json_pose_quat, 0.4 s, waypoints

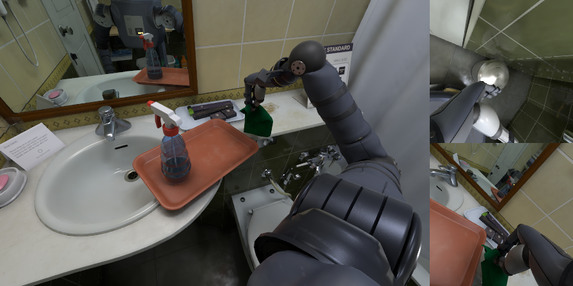R 405 -497 971, 16 -4 -99, 97 -19 16, 1, tips 14 33 124, 21 49 125, 4 49 126, -13 47 122, -28 49 109. L 260 243 483, 69 -70 -20, -22 -46 86, 96, tips 15 12 123, 21 -106 124, 4 -106 125, -13 -107 122, -28 -104 102. Base. Head -44 43. Camera 110 -58 1286, 53 -51 -68, -69 -72 0
{"right": {"position": [0.405, -0.497, 0.971], "rotation": [0.065, 0.771, 0.631, 0.047], "gripper": 0.001, "thumb": [0.014, 0.033, 0.124], "index": [0.021, 0.049, 0.125], "middle": [0.004, 0.049, 0.126], "ring": [-0.013, 0.047, 0.122], "little": [-0.028, 0.049, 0.109]}, "left": {"position": [0.260, 0.243, 0.483], "rotation": [0.510, 0.766, 0.110, 0.376], "gripper": 0.096, "thumb": [0.015, 0.012, 0.123], "index": [0.021, -0.106, 0.124], "middle": [0.004, -0.106, 0.125], "ring": [-0.013, -0.107, 0.122], "little": [-0.028, -0.104, 0.102]}, "base": [0.000, 0.000, 0.000], "head": [-0.766, 0.749]}

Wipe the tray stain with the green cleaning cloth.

{"right": {"position": [0.383, -0.605, 0.970], "rotation": [0.162, 0.839, 0.513, 0.082], "gripper": 0.000, "thumb": [0.022, 0.078, 0.099], "index": [0.018, 0.024, 0.111], "middle": [0.005, 0.036, 0.118], "ring": [-0.013, 0.048, 0.122], "little": [-0.027, 0.049, 0.109]}, "head": [-0.763, 0.748]}
